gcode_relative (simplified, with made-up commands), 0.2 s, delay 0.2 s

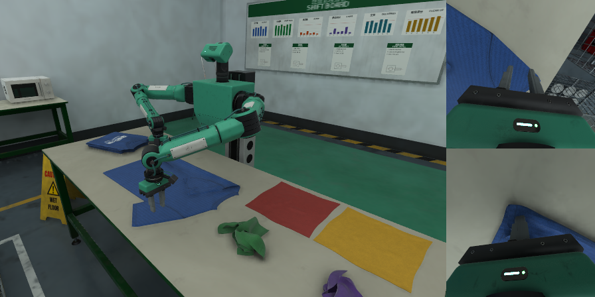R 347 -270 817, -1 0 -100, -66 75 1, 0. L 723 303 882, -1 -1 -100, 100 9 -1, 34. Base. Camera 1148 1065 1459, -67 -64 -37, -70 72 0

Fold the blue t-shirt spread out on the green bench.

T1 G91 G1 X1.2 Y0.3 Z15.4 A-0.2 B0.0 C1.0 S15.0
T2 G91 G1 X1.8 Y-3.3 Z-0.1 A0.0 B0.1 C-0.8 S33.9
